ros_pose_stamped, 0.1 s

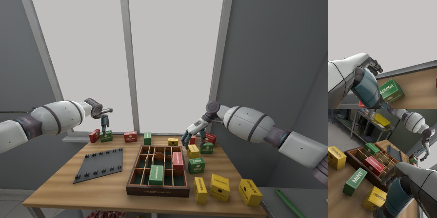R 791 -160 1007, 0 0 -100, -19 98 0, 72, tips 22 12 153, 30 104 155, 6 104 155. L 957 486 1011, -1 1 -100, -93 -36 1, 104, tips 22 4 153, 30 -120 155, 6 -121 155. Base. Head 2 20. Camera 225 4 1444, 94 4 -34, 4 -100 0
right_pose: {position: {x: 0.7906, y: -0.1603, z: 1.0066}, orientation: {x: 0.097, y: -0.995, z: 0.000, w: 0.001}}
right_gripper: {position: 0.0720}
right_thumb: {thumb_x: 0.0215, thumb_y: 0.0118, thumb_z: 0.1533}
right_index: {index_x: 0.0300, index_y: 0.1043, index_z: 0.1548}
right_middle: {middle_x: 0.0059, middle_y: 0.1041, middle_z: 0.1545}
left_pose: {position: {x: 0.9566, y: 0.4858, z: 1.0109}, orientation: {x: -0.824, y: 0.567, z: 0.005, w: 0.000}}
left_gripper: {position: 0.1041}
left_thumb: {thumb_x: 0.0219, thumb_y: 0.0041, thumb_z: 0.1530}
left_index: {index_x: 0.0300, index_y: -0.1203, index_z: 0.1550}
left_middle: {middle_x: 0.0060, middle_y: -0.1205, middle_z: 0.1546}
base: {forward: 0.0000, left: 0.0000, turn_left: 0.000}
head: {pan: 0.038, tilt: 0.344}

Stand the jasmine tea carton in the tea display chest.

right_pose: {position: {x: 0.7900, y: -0.1602, z: 0.9914}, orientation: {x: 0.097, y: -0.995, z: -0.002, w: -0.001}}
right_gripper: {position: 0.0559}
right_thumb: {thumb_x: 0.0215, thumb_y: 0.0210, thumb_z: 0.1533}
right_index: {index_x: 0.0300, index_y: 0.0950, index_z: 0.1548}
right_middle: {middle_x: 0.0059, middle_y: 0.0949, middle_z: 0.1545}
left_pose: {position: {x: 0.9567, y: 0.4857, z: 1.0107}, orientation: {x: -0.823, y: 0.567, z: 0.005, w: 0.001}}
left_gripper: {position: 0.1044}
left_thumb: {thumb_x: 0.0219, thumb_y: 0.0048, thumb_z: 0.1530}
left_middle: {middle_x: 0.0060, middle_y: -0.1207, middle_z: 0.1547}
base: {forward: 0.0001, left: 0.0000, turn_left: 0.000}
